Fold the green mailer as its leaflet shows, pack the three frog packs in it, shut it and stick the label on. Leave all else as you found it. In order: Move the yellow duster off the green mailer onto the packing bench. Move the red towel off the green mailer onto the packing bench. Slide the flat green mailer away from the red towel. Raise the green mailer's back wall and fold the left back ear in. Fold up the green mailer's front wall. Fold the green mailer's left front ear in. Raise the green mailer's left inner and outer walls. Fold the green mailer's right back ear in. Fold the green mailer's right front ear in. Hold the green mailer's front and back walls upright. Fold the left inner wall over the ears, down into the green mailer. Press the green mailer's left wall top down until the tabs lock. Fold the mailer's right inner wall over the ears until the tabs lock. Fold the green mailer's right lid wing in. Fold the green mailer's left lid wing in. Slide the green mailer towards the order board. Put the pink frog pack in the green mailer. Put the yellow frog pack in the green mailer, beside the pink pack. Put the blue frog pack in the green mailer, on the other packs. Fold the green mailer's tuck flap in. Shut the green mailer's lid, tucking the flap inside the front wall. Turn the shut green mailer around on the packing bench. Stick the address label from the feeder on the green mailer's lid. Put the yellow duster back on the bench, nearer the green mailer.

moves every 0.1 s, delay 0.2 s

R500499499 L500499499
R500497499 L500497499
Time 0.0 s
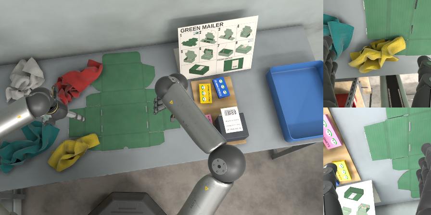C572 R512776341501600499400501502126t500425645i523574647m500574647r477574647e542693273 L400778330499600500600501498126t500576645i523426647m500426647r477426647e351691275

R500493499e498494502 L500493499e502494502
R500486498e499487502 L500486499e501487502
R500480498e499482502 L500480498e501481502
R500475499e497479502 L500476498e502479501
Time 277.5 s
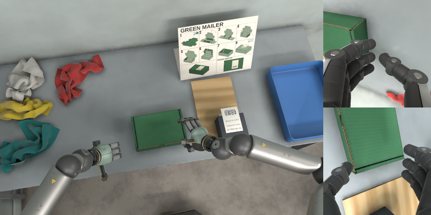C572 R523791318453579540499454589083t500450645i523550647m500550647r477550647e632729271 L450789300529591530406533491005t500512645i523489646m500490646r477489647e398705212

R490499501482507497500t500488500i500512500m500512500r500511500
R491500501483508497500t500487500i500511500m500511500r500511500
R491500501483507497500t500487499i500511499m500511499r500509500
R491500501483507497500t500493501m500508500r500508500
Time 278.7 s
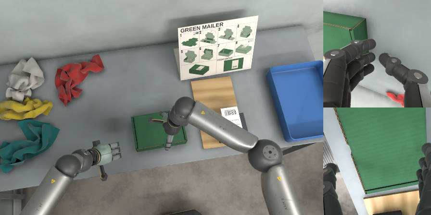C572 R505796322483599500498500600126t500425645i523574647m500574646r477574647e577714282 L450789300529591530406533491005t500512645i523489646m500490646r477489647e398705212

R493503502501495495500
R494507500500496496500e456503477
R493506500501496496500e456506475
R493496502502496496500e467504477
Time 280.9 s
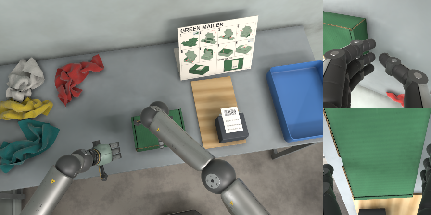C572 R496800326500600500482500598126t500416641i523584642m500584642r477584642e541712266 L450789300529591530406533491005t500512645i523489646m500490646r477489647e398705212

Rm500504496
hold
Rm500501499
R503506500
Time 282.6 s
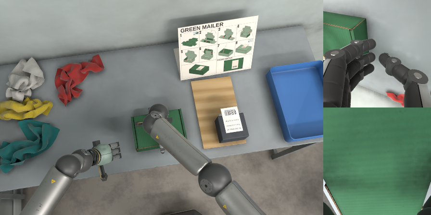C572 R496813327500600500482500598126t500398625i523598631m500598631r477599631e540720265 L450789300529591530406533491005t500512645i523489646m500490646r477489647e398705212

Rt500501501r500499501
Rt500504503i500498502m500497502r500497502
R503499498500492500500t500501501i500499500m500501500r500499500
R503499498500480500500t500503502i500498501m500499501r500499501
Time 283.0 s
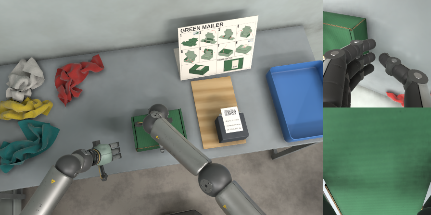C572 R496813327500600500482500598126t500403630i523594634m500594634r477595633e540720265 L450789300529591530406533491005t500512645i523489646m500490646r477489647e398705212

R502498498501472501500t500500501i500501499m500501499r500501499
R502498498501470501500
R503499497500471500500e500500500
R503499497500471500500i500501500e497506497
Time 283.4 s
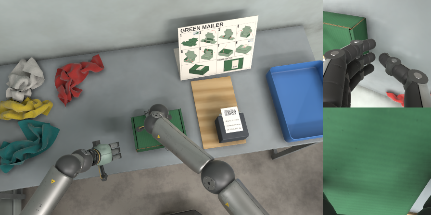C572 R496812328500600500453500588126t500404631i523594634m500594634r477594634e542717266 L450789300529591530406533491005t500512645i523489646m500490646r477489647e398705212

R501499498500470500500t500501500e497505496
R502499498500470500500e498503498
R502499498500470500500t500502500e498504498
R503499498501470501500t500501500i500498501e499506499
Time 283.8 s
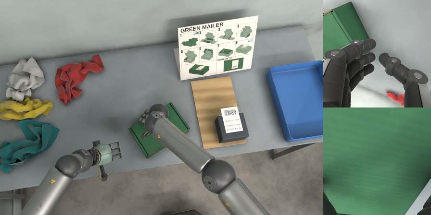C572 R496813328500600500419500559126t500404631i523596633m500594633r477594634e542716267 L450789300529591530406533491005t500512645i523489646m500490646r477489647e398705212

R502499497501470501500
R503499497500471500500t500499500i500501500r500499501e498503498
R503499498500471499500t500502502i500501500m500498501r500498501e496506495
R502499498500470500500t500505504i500498501m500497502r500496502e496506497
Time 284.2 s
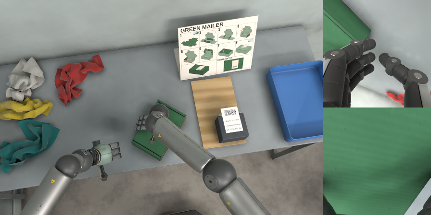C572 R496813327500600500402500518126t500404631i523595633m500594633r477594634e543716267 L450789300529591530406533491005t500512645i523489646m500490646r477489647e398705212

R502499498501470500500i500496503m500497502r500497502e498504498
R502499498501470500500i500495503m500497502r500497502e497504498
R502499497500469500500t500502502i500496502r500499501e498504497
R502499497500469501500t500501501m500499500e498505499
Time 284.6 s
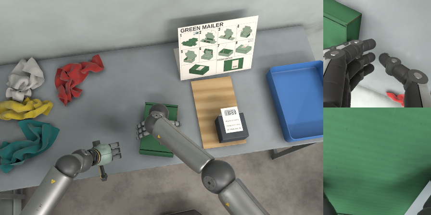C572 R496812328500600500403500474126t500406632i523596633m500592635r477591636e542717267 L450789300529591530406533491005t500512645i523489646m500490646r477489647e398705212

R502499498500470501500i500497502e499505498
R503500498500470500500t500501501i500499501m500501499e498504498
R503500497500470500500r500501499e499504498
R502499497500469500500t500501500e498505497
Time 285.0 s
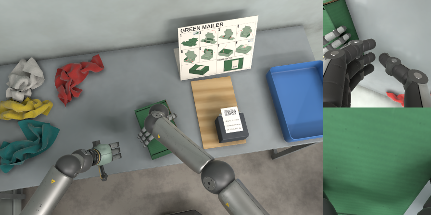C572 R496812328500600500425500434126t500405632i523595633m500590636r477590636e542717266 L450789300529591530406533491005t500512645i523489646m500490646r477489647e398705212

R502499498500469500500t500501500e497505497
R502499498500469501500e499505498
R503499498500470501500m500501500e500504499
R503499498501470500500e498503499
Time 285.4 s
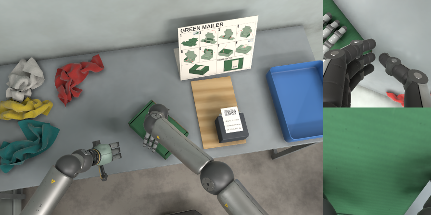C572 R496812327500600500463500407126t500405631i523596633m500591635r477591635e541718266 L450789300529591530406533491005t500512645i523489646m500490646r477489647e398705212

R503499497501469500500e498504498
R502499497501470500500e498504498
R502499498501478500500
R503499498500490500500t500501501
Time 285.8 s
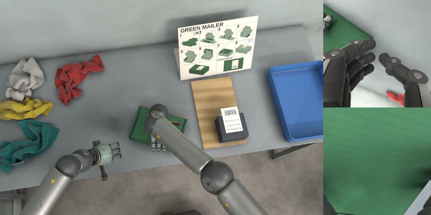C572 R496813327500600500508500400126t500405631i523596633m500592635r477591635e541718266 L450789300529591530406533491005t500512645i523489646m500490646r477489647e398705212

R503499499i500499501
Rt500500499i500501500
Rt500499499m500501499r500501499
Ri500501499m500502499r500502499
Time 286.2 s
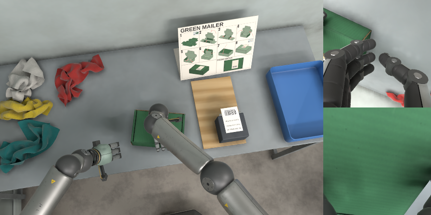C572 R496813327500600499522499402126t500405631i523596632m500592635r477591635e541718266 L450789300529591530406533491005t500512645i523489646m500490646r477489647e398705212

Rt500498498
Rt500497498i500502499m500503499r500503499
Rt500495495i500506496m500507496r500507496
Rt500495496m500507495r500509495
Rt500496496i500502498m500505496
Rr500503498
R502490497
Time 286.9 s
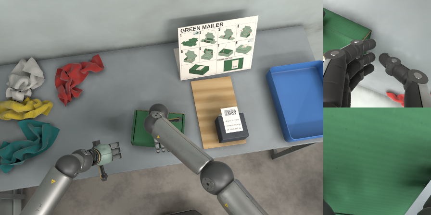C572 R496813328500600500522500402126t500401627i523602629m500599631r477599631e541718266 L450789300529591530406533491005t500512645i523489646m500490646r477489647e398705212

R502476497t500499499
R503467498
R503465497
R503474497
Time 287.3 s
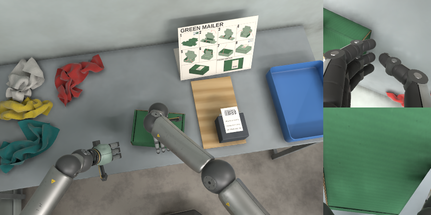C572 R496808328500600500522500402126t500398625i523600630m500601630r477602629e542714267 L450789300529591530406533491005t500512645i523489646m500490646r477489647e398705212

R502489497
hold
R502499498
hold
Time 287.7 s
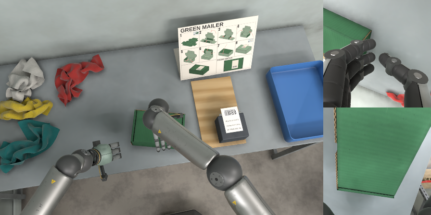C572 R497798327500600500522500402126t500398625i523600630m500601630r477602629e544706268 L450789300529591530406533491005t500512645i523489646m500490646r477489647e398705212

Rt500501501i500501500m500500501r500498501
Rt500507508i500493506m500493506r500491507
Rt500517515i500482513m500482513r500482513
Rt500523517i500476515m500476515r500478514
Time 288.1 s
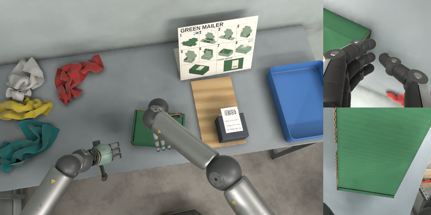C572 R496798327500600500522500402126t500399625i523601629m500601630r477601630e544706268 L450789300529591530406533491005t500512645i523489646m500490646r477489647e398705212

Rt500521514i500480511m500480511r500480511
hold
Rr500494503
hold
